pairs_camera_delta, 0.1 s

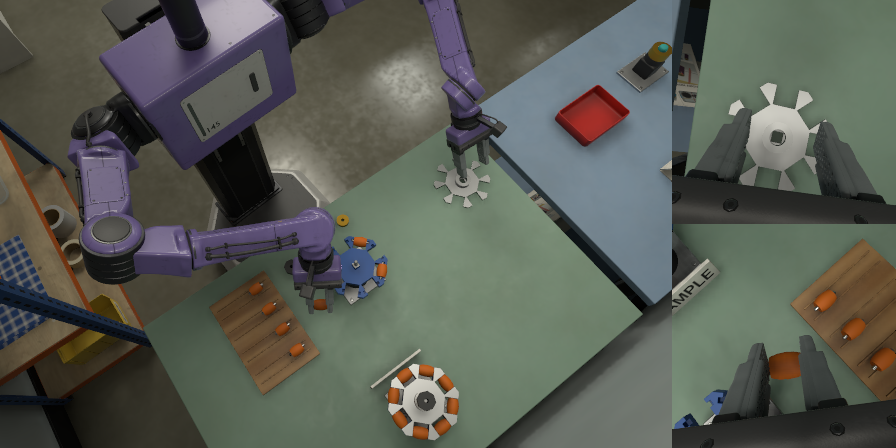R -33 174 994, 4 79 62, -100 5 0, 29. L 339 -146 1151, 29 71 64, -85 50 -17, 57. Base. Camera 1133, -3 -37 -93

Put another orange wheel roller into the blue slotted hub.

R: position x=+55 y=-31 z=+10 rotation rx=-0.6 ry=+4.8 rz=+10.5 grip=-11 | L: position x=+0 y=+0 z=+0 rotation rx=+0.0 ry=+0.0 rz=+0.0 | base forward=+0 left=+0 turn_left=+0.0
